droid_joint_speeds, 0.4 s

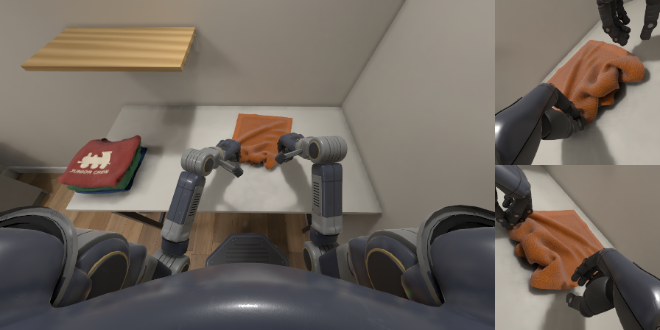R joints -3 8 -1 119 9 -87 -10, 446 -139 56, 5 3 -100, 95 30 6, 20, tips 15 29 124, 21 65 125, 4 65 125, -12 65 122, -28 67 109. L joints -6 3 -12 112 9 -68 -7, 452 44 20, 14 -13 -98, -89 43 -18, 0, tips 12 -44 125, 20 -48 125, 4 -59 126, -13 -48 122, -27 -49 109. Torso joints 520. Base. Head 0 60. Camera 99 -1 585, 50 0 -87, 0 -100 0

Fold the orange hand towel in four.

[-0.06, -0.10, -0.06, -0.20, -0.08, 0.26, 0.05, 0.78, 0.000, 0.000, 0.000, 0.000, 0.000, 0.000, 0.000, 0.000, 0.000, 0.000, 0.000, 0.000, 0.000, 0.000, 0.000, 0.00, 0.00, 0.00, 0.00, 0.00, 0.00, 0.00, 1.00, 0.000, 0.000, 0.000, 0.000, 0.000, 0.000, 0.000, 0.000, 0.000, 0.000, 0.000, 0.000, 0.000, 0.000, 0.000, 0.000, 0.000, 0.000, 0.000, 0.00, 0.00]
